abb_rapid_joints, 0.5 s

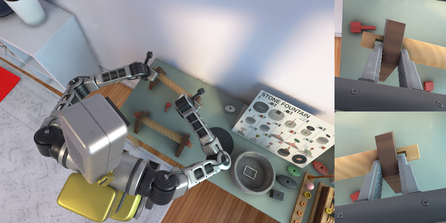R joints 51 42 -53 113 -146 98 69, 505 -222 138, 51 -18 -84, -32 -95 1, 24. L joints 65 19 -65 85 -135 76 41, 586 31 138, 51 -20 -84, -30 -95 4, 24. Torso joints 378. Base. Camera 47 -218 1141, 33 10 -94, 36 -93 3
T_ROB_R: MoveAbsJ [50.8,42.2,-53.1,113.3,-145.7,98.1,69.3], vmax, fine, tool0;
T_ROB_R: g_MoveTo 23.5;
T_ROB_L: MoveAbsJ [64.8,18.9,-64.7,84.8,-135.2,76.0,40.9], vmax, fine, tool0;
T_ROB_L: g_MoveTo 23.6;
Set_torso [378.0];
Set_base [0.0,0.0,0.0];

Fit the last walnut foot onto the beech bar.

T_ROB_R: MoveAbsJ [47.7,45.0,-53.3,114.5,-147.0,94.1,69.4], vmax, fine, tool0;
T_ROB_R: g_MoveTo 13.4;
T_ROB_L: MoveAbsJ [63.2,17.2,-66.7,84.5,-137.9,74.5,42.2], vmax, fine, tool0;
T_ROB_L: g_MoveTo 0.2;
Set_base [-0.2,0.0,0.0];
